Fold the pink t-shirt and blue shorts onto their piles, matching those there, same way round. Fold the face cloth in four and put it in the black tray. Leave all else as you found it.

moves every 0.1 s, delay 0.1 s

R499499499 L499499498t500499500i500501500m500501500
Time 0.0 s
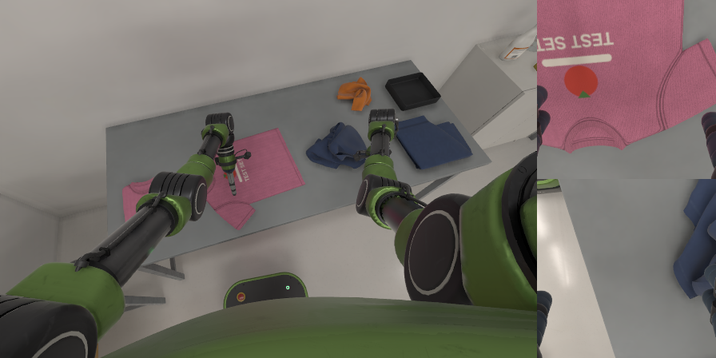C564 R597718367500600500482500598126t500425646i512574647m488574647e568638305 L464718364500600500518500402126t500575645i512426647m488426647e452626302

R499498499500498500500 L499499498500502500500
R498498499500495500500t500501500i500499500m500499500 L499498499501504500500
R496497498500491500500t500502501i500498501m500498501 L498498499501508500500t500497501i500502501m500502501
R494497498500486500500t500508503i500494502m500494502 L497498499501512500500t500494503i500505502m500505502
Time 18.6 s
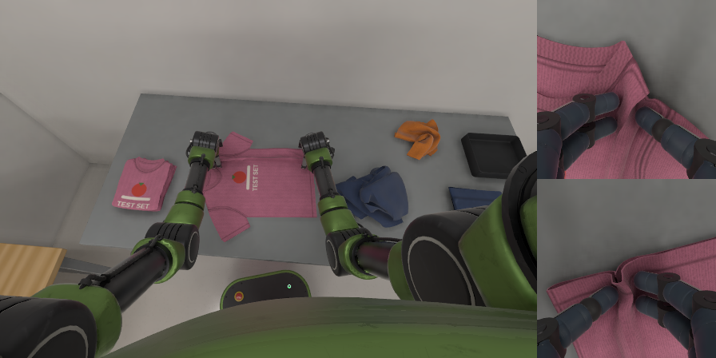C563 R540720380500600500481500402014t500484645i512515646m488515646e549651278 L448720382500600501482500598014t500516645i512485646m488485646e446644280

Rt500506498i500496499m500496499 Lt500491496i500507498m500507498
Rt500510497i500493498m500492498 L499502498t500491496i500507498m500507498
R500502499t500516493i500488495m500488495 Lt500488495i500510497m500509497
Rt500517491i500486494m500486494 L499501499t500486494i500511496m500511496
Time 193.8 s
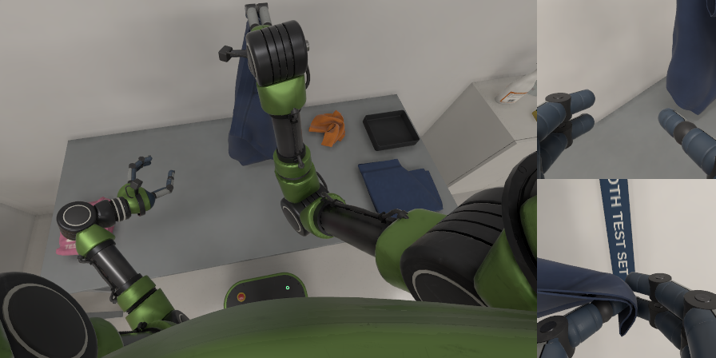C564 R494581386483505598500400505000t500495641i512508645m488507644e524638300 L421660340524526593585541466054t500536645i512465646m488465646e450653231

hold
hold
hold
hold
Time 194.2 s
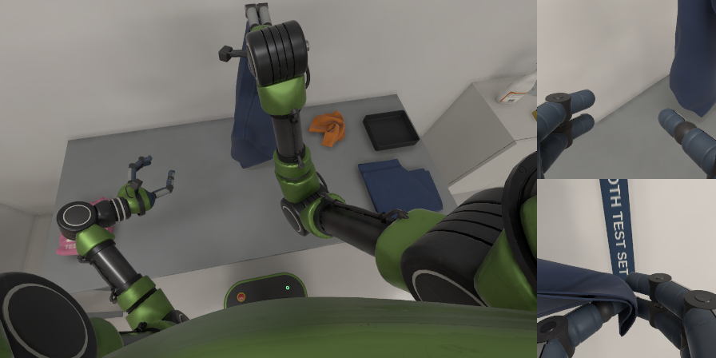C564 R494581386483505598500400505000t500495641i512508645m488507644e524638300 L421660340524526593585541466054t500536645i512465646m488465646e450653231

hold
hold
hold
hold
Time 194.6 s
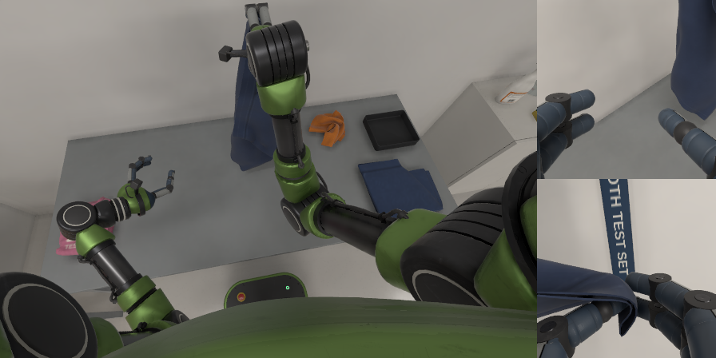C564 R494581386483505598500400505000t500495641i512508645m488507644e524638300 L421660340524526593585541466054t500536645i512465646m488465646e450653231

hold
hold
hold
hold
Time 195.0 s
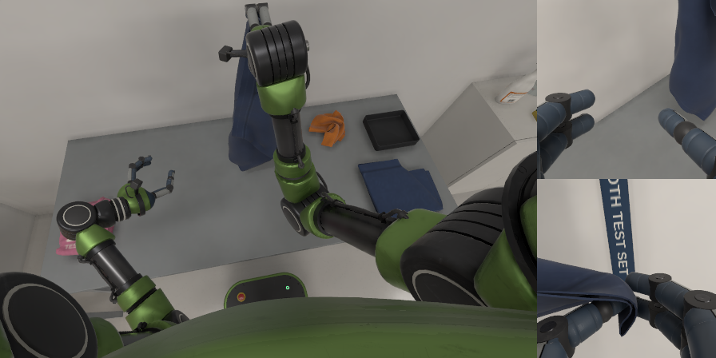C564 R494581386483505598500400505000t500495641i512508645m488507644e524638300 L421660340524526593585541466054t500536645i512465646m488465646e450653231

hold
hold
hold
hold
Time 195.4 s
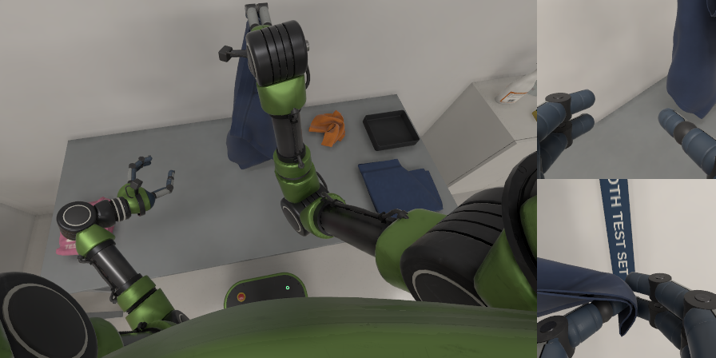C564 R494581386483505598500400505000t500495641i512508645m488507644e524638300 L421660340524526593585541466054t500536645i512465646m488465646e450653231

hold
hold
hold
hold
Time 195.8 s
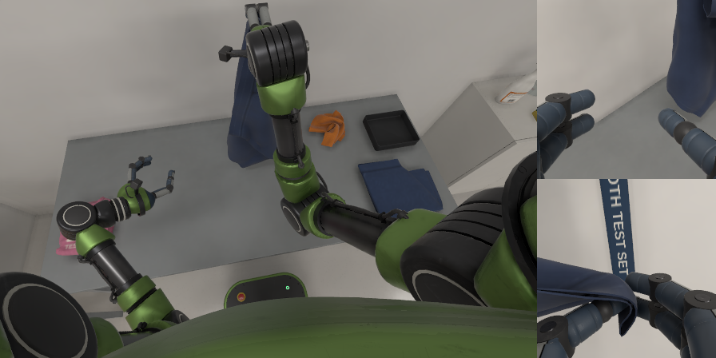C564 R494581386483505598500400505000t500495641i512508645m488507644e524638300 L421660340524526593585541466054t500536645i512465646m488465646e450653231

hold
hold
hold
hold
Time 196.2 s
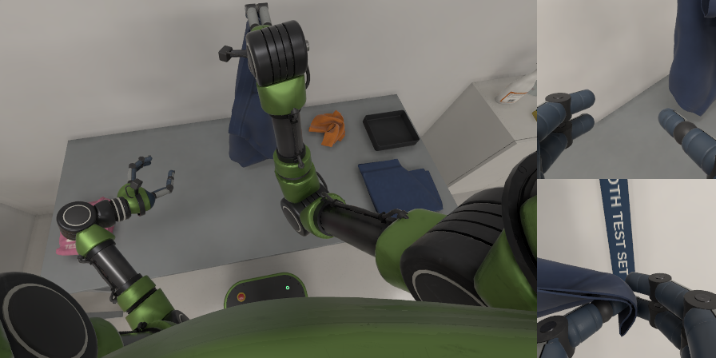C564 R494581386483505598500400505000t500495641i512508645m488507644e524638300 L421660340524526593585541466054t500536645i512465646m488465646e450653231

hold
hold
hold
hold
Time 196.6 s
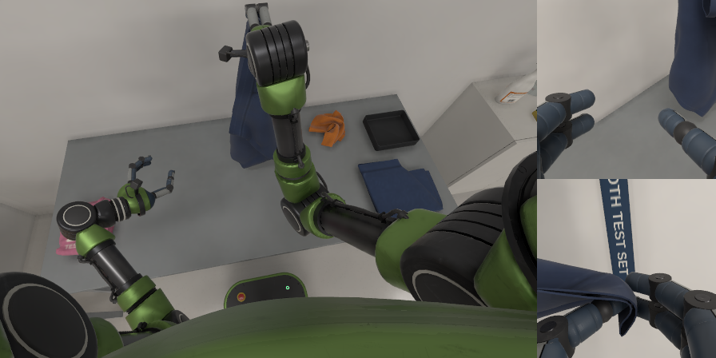C564 R494581386483505598500400505000t500495641i512508645m488507644e524638300 L421660340524526593585541466054t500536645i512465646m488465646e450653231

hold
hold
hold
hold
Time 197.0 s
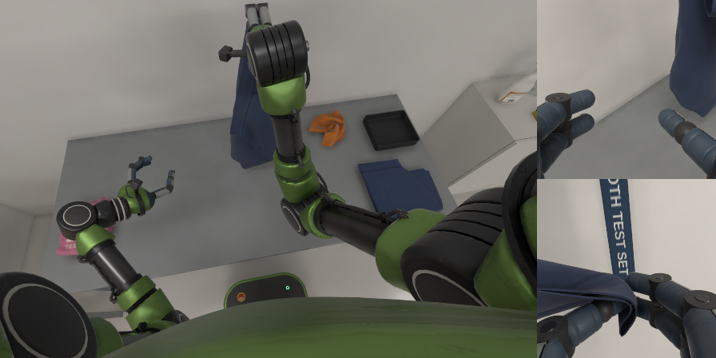C564 R494581386483505598500400505000t500495641i512508645m488507644e524638300 L421660340524526593585541466054t500536645i512465646m488465646e450653231

hold
hold
hold
hold
hold
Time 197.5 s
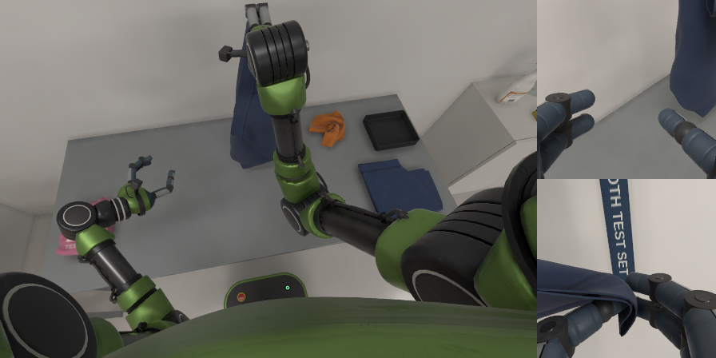C564 R494581386483505598500400505000t500495641i512508645m488507644e524638300 L421660340524526593585541466054t500536645i512465646m488465646e450653231

hold
hold
hold
hold
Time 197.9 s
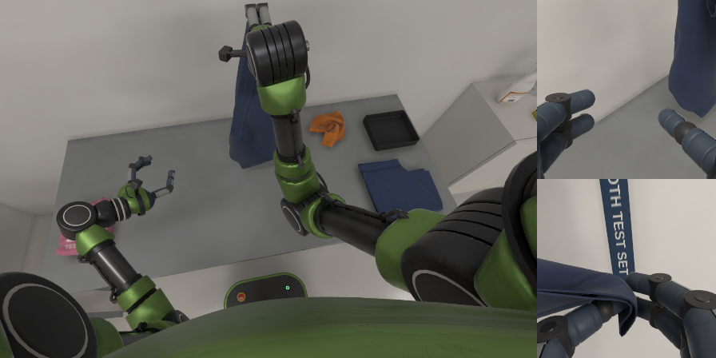C564 R494581386483505598500400505000t500495641i512508645m488507644e524638300 L421660340524526593585541466054t500536645i512465646m488465646e450653231

hold
hold
hold
hold
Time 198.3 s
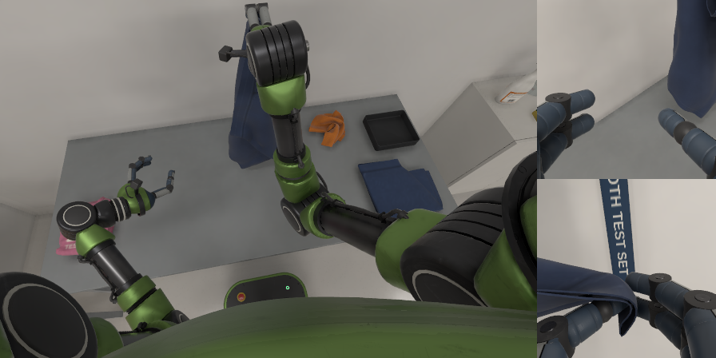C564 R494581386483505598500400505000t500495641i512508645m488507644e524638300 L421660340524526593585541466054t500536645i512465646m488465646e450653231

hold
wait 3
L500501499499499498500
L499503500497498496500
L497506503495496493500
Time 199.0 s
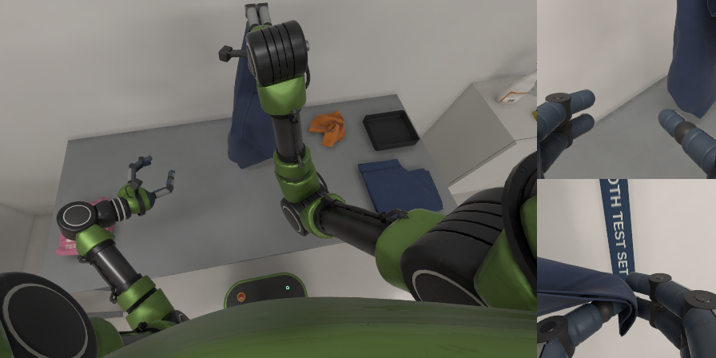C564 R494581386483505598500400505000t500495641i512508645m488507644e524638300 L420661340524526593585540467054t500536645i512465646m488465646e450653231

L496508506493495491500
L496511508491494488500
L497513509490493487500
L497514510489493486500
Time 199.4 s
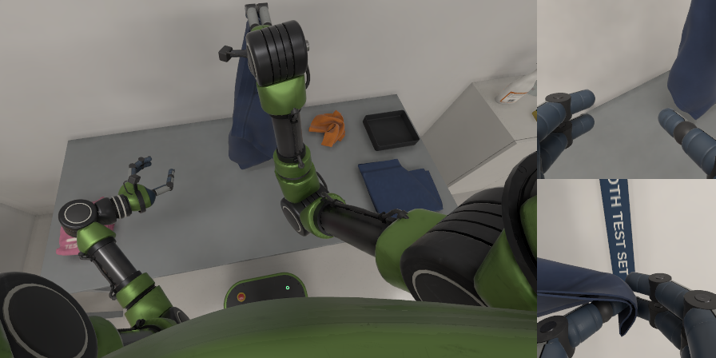C564 R494581386483505598500400505000t500495641i512508645m488507644e524638300 L419664342522532592591527469054t500536645i512465646m488465646e449654232

L497515510489493486500
L498514509489493485500
L499515508489493485500
L500514508489493485500
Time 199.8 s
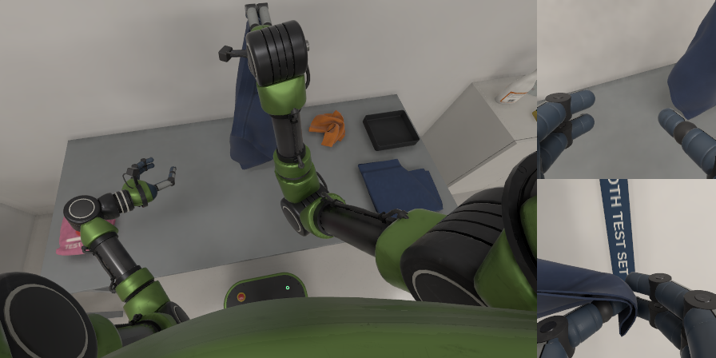C564 R494581385483505598500400505000t500495641i512508645m488507644e524638300 L418670346521540589596507475054t500536645i512465646m488465646e446654235

L500514508488493486500
L501514507488494485500
L501513507488494485500
L503513506488494485500
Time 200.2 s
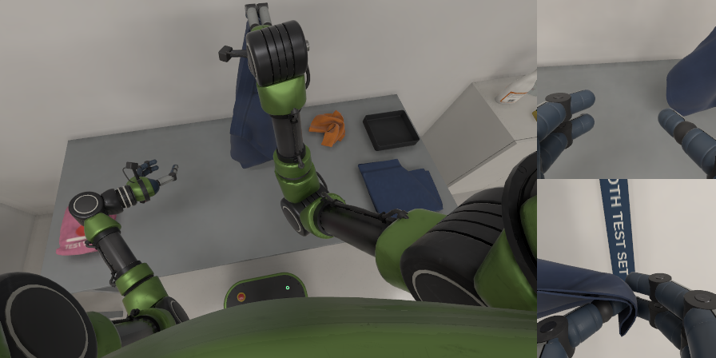C564 R494581385483505598500400505000t500495641i512508645m488507644e524638300 L417676349522550584597484484054t500536645i512465646m488465646e443654238

L504513506487495485500
L504513506487495485500
L505512506487495485500
L505512505487495485500
